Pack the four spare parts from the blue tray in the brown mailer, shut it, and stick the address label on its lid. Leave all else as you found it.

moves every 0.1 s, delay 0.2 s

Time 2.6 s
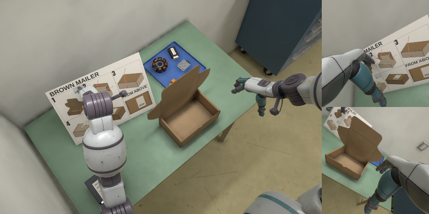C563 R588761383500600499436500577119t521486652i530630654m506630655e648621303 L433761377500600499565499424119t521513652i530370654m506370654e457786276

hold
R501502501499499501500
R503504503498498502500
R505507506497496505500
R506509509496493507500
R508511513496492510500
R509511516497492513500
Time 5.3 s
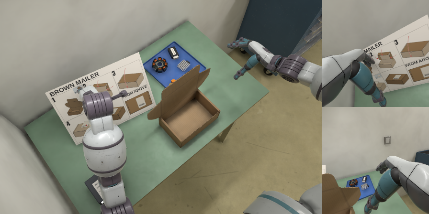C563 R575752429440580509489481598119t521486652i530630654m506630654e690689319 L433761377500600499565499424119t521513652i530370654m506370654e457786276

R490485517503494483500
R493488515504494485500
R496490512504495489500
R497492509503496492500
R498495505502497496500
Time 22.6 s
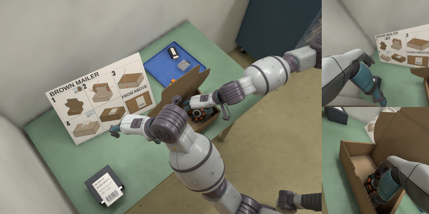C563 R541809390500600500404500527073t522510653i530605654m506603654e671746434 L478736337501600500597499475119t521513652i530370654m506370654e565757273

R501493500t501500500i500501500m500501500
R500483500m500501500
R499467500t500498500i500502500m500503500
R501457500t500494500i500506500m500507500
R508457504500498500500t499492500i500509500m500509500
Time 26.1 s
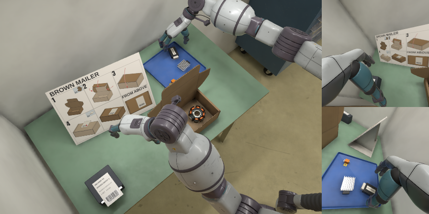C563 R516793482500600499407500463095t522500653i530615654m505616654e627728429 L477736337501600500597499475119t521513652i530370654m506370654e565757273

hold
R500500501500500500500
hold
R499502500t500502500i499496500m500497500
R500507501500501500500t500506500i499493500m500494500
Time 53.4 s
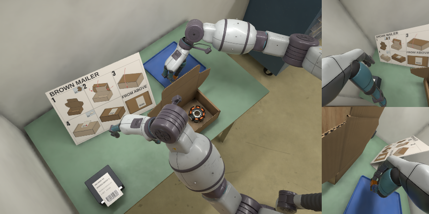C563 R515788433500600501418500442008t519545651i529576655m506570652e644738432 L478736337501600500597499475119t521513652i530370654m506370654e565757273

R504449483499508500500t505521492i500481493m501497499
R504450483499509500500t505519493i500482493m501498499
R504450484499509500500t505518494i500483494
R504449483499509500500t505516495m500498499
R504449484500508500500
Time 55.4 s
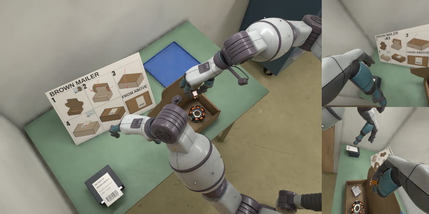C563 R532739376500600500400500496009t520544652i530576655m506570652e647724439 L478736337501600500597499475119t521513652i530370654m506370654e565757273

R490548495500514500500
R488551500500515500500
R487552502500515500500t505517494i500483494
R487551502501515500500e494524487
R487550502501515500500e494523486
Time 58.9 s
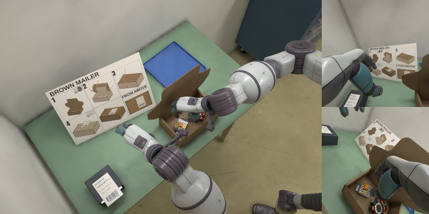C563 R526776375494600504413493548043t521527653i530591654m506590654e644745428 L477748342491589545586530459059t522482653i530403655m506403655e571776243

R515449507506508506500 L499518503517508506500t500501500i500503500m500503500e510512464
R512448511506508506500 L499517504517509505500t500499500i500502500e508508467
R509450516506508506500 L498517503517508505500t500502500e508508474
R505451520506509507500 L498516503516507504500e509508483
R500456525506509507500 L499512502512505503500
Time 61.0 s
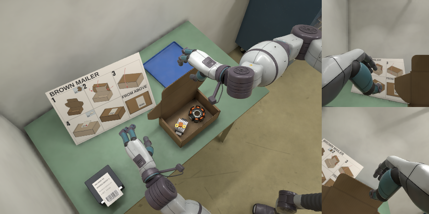C563 R525736403470588536444453568041t521528653i530589654m506589654e643732434 L476759346493562578572557461050t522477653i530407655m506407654e578783223

R500519500t501506499m500499500
R500510500t501500500i500500501e503500501
Rt500501500i500499500m500499500
Rt500508498i500493498m500496499
Rt500499501i500499500m500498501
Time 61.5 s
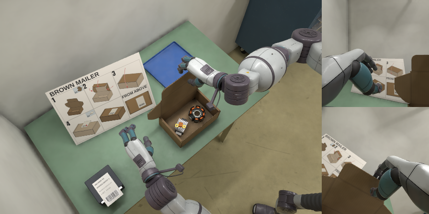C563 R525744403470588536444453568035t522531653i530586655m506587654e645735434 L476759346493562578572557461050t522477653i530407655m506407654e578783223

Rt500498501i500500501m500500501
Rt500500501i500498501m500498501
R500500500500501500500t500504500i500495500m500495500
R500500500500500500500t500505500i500494500m500494500
Rt500505500i500494500m500494500
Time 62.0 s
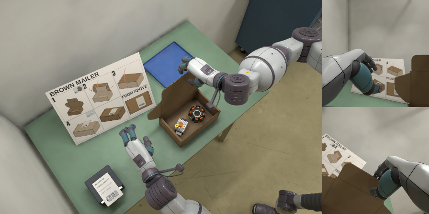C563 R525744403471588536444453569027t522535653i530581655m506582655e645735434 L476759346493562578572557461050t522477653i530407655m506407654e578783223

Rt500504500i500494500m500495500
Rt500504500i500494500m500494500
Rt499504500i500494500m500494500
Rt499504500i500494500m500494500
R502501497502500501500t500505500i500493500m500494500
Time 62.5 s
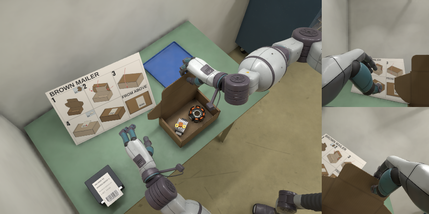C563 R525744403470588536444453568011t522541653i530572655m506573655e645735434 L476759346493562578572557461050t522477653i530407655m506407654e578783223

R506501493503500502500t500505500m500494500
R511503487505500504500t500501500i500497499m500499500
R514505483508500506500t501513496i499490496m500497498
R514507482510500508500t503525490i499483492m500493495
R513509484512500510500t504533485i499478489m501490494
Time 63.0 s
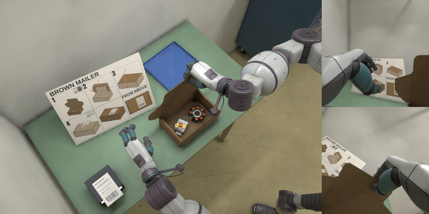C563 R529744398465584543447445565001t521545653i530566655m506567655e647737433 L476759346493562578572557461050t522477653i530407655m506407654e578783223

R511511487514500511500 L500500500
R509513489515500512500t504531486i499477490m501489495e506510496
R507516491515500512500e506510496
R505520493515500512500i499476489e506513495
R503525496515500511500e505515494
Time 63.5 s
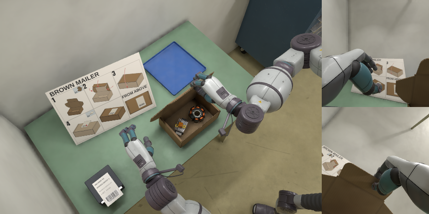C563 R534747391450562560461422548000t521549652i530566655m506567654e650742431 L477758346493561579572558461050t522477653i530407655m506407654e578782223

R500529500515500511500e505515494
R496531503514500510500e504514493
R494532506512500509500e502513493
R493531508509500507500t504532486i497478490m500491496e501511494
R492530509507500504500
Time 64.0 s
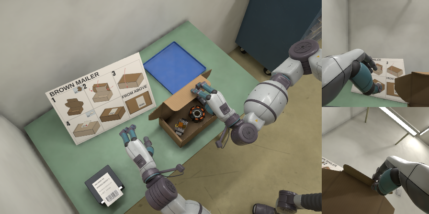C563 R534757391440533573480406526000t522547653i532565655m506566653e651749428 L477758346493562578572558461050t522477653i530407655m506407654e578782223

R492528510503500501500
R493525510500500499500i500475488m502487494
R495520507
hold
hold
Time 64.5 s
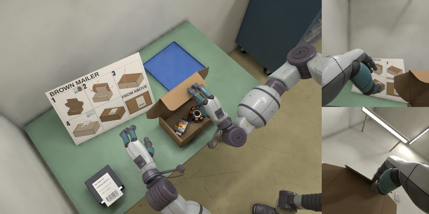C563 R532763395438519576488402515003t523549652i532571656m507573656e651752426 L477759346493562579572557461050t522477653i530407655m506407654e578783223

hold
R500510499494499494500t501523490i496478491m500487495 L497500501500501501500
R502505497493499493500t500508497i498492497m500495498
R503498494492499492500t500499500i501500500m500501500 L498500502500500500500
R505491493491499492500i501500500
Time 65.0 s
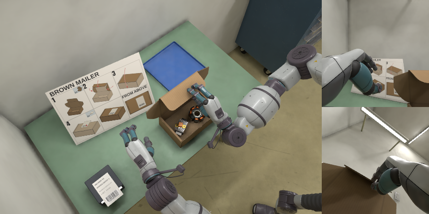C563 R532763394438521576487402517004t523549652i530572656m507574656e651753426 L477759346493561579571558461050t522477653i530407655m506407654e577782223

R507483490492499493500t501500500i501499500
R509479487493500494500t500499500i501500500m500501500
R511476486494500495500t500497500i501502499m500503500e506507496
R512476486494500495500t499493500i500508499m500506499e511516492
R515479491494500496500t499489501i500513499m500507499e511511495 L500502500
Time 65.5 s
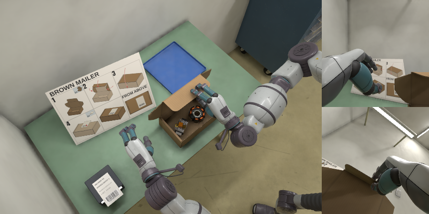C563 R537755388441537572476407528008t523547653i533575657m507576656e653752427 L476758346493561579571558461050t522477653i530407655m506407654e577782223

R519481500493500498500t499488500i498509498m499509499e516505500
R526489516490499501500t499487501i498506499m499509500e533498509
R532498531487499504500t499488500i498506499m499510500e547483519 L500502501
R536501540486499506500t499489500i499507500m500509500e553466526 L499502506
R537500542486499506500m500505500e554454528 L498501512
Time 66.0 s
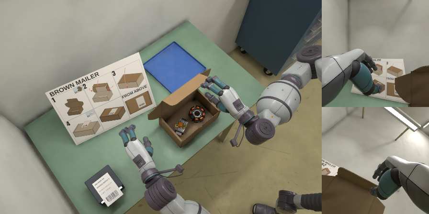C563 R549748392441550563474414544039t522529653i531588655m506589655e667752430 L476759346493562579572558461050t522477653i530407655m506407654e578783223

R533504542486499505500m500501500e552448526 L495508519e489492504
R525505541487498504500e545442523 L491508524500501500500e483486505
R511509540488497503500e535444517 L488506526e483484510
R498515540489496502500e524454512 L491510528e482483510
R490518540490495502500e517463508 L490509528500500500500e484484512
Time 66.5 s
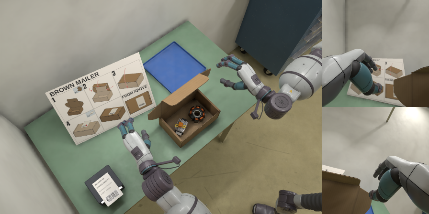C563 R563751415433558546480426564050t521523653i530593655m506594655e693724443 L473761358494561579571558460050t522477653i530407655m506407654e571777227

R487518540491494502500e513468506 L490507528500501500500e487487519
R486519540491494502500e510473504 L491508528
R486519540491494502500e507477503 L491508527
R487518539492494502500 L492505522500500500500
R488517536492495502500 L495505516
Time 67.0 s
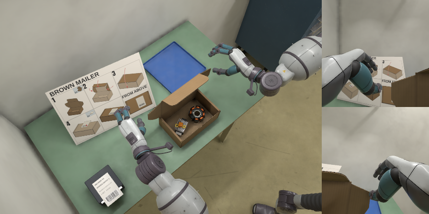C563 R555761436426561528476437573050t521523653i530593655m506593655e699708445 L468765373496561579571558459050t522477653i530407655m506407654e565770237

R491513527494496501500 L497502508
R494509517496497501500
R497504508
hold
hold
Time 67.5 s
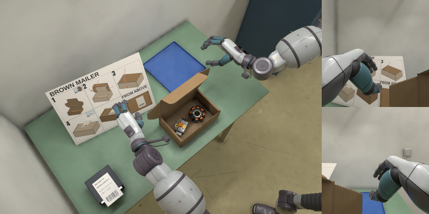C563 R551766446423561519473442577050t521523653i530593655m506593655e701704446 L467766376496561579571558459050t522477653i530407655m506407654e564768241

R500501500
hold
hold
R496501499500498500500 L502500503500502500500
R492502497500497500500 L504500507500504500500
R489502494500496500500 L507500510500505500500
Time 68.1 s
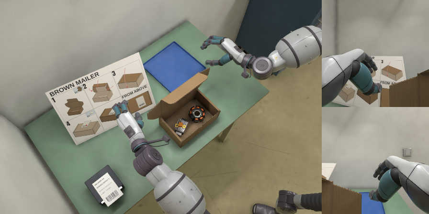C563 R551766446424561519473442577050t521523653i530593655m506593655e701705446 L467766376496561579571558459050t522477653i530407655m506407654e564768241

R490503491500495500500 L510501509500505500500
R497502488 L513501502
R505500485 L514500493
R511499483 L514500486
R512500483 L514499484
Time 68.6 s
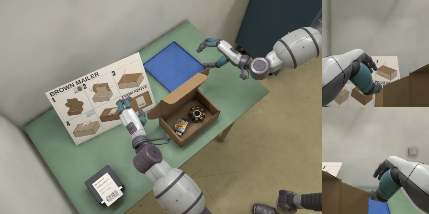C563 R548767440422561514468442575050t521523653i530593655m506593655e700707445 L473766378501561579568558454050t522477653i530407655m506407654e564769241

R510501482 L516500486500500500500
R508501482500502499500t501500500 L517500488500499500500
R506501479500503499500 L520501491500497499500
R503500477500504500500t504499501 L522500494500496499500t503501501
R499500476 L524500497
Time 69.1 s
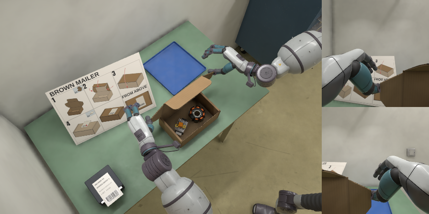C563 R554767431423562516469442576049t517524653i530593655m506593655e701707445 L481766371499562579569558456049t518476652i530407655m506407654e570776232

R495500477t506498501 L523500501500500500500t505502501
R491500480500497500500 L522500505500503500500t505501501e501502490
R489499482500494500500t504499500 L520499508501507500500t505501500e490492487
R488498486500489501500 L515498509501511499500e480482487
R489497490500486501500 L511498509500514499500
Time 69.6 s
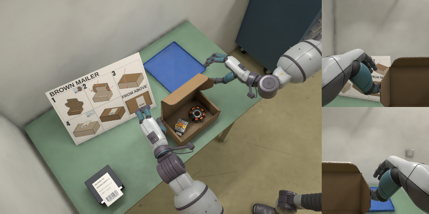C563 R552767421423562515468442575050t522522654i530593655m506593655e698715444 L492766371499562579568558455050t521477654i530407655m506407654e573779227

R492497494499488500500t502500500 L507498507500512500500
R496499497499492500500 L505499504500508500500
L503500502500504499500
R500499499t502501500
Lt502500500
